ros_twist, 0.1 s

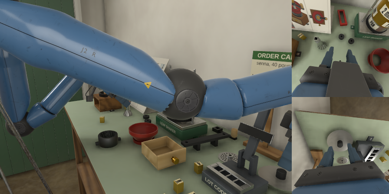R 666 -403 69, -5 20 -98, -96 -27 0, 45. L 470 181 96, 67 -5 -74, -9 -100 -1, 44. Base. Camera 147 -641 361, 45 85 -27, 88 -47 -2

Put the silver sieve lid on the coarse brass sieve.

right_twist: {linear: {x: -0.003, y: 0.020, z: -0.067}, angular: {x: 0.00, y: 0.00, z: 0.00}}
right_gripper: {position: 0.045}
left_twist: {linear: {x: 0.000, y: 0.000, z: 0.000}, angular: {x: 0.00, y: 0.00, z: 0.00}}
left_gripper: {position: 0.044}
cmd_vel: {linear: {x: 0.000, y: 0.000}, angular: {z: 0.00}}
